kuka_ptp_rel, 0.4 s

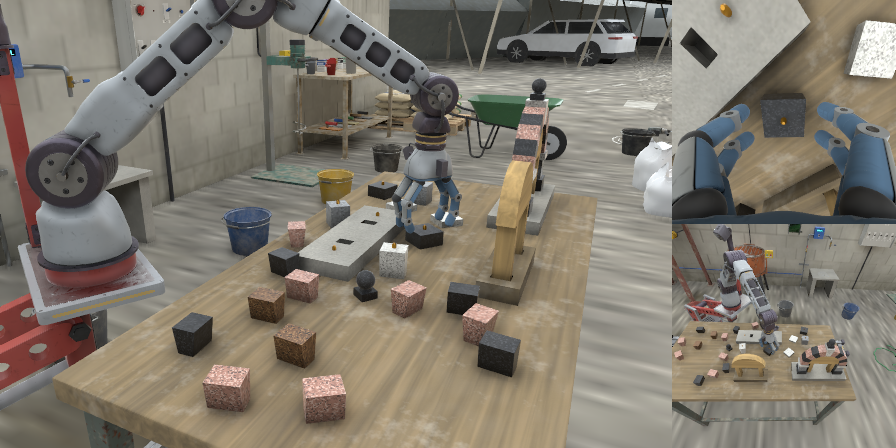R joints 26 43 80 0 58 -17, 895 -283 51, 0 1 -100, 99 -16 0, 76, tips 18 -46 147, 18 46 147, -18 46 147, -18 -46 147. Torso joints 346. Base. Camera 174 -1028 423, 52 78 -35, 83 -56 0

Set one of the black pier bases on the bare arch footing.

PTP_REL {A1 -0.06, A2 1.38, A3 0.88, A4 0.01, A5 -2.28, A6 0.04}
